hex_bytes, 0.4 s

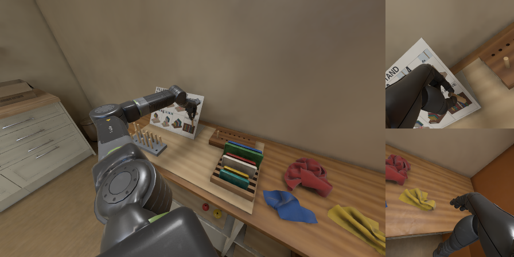R 529 298 0, 0 100 0, 86 0 51, 96, tips 15 -12 123, 21 106 124, 4 106 125, -13 107 122, -28 104 102. L -9 424 688, 3 100 5, -50 6 -87, 0, tips 15 -36 124, 16 -57 126, 7 -46 63, -10 -43 56, -22 -42 51. Base. Head 60 36. Camera 610, -1 59 80, 100 2 0

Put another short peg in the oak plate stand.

7FF80A805800800800000800800800800800800800800800800800800800800800BBF5368D7800800800FFF800800800800800800800800800800800800800800800800800800800800
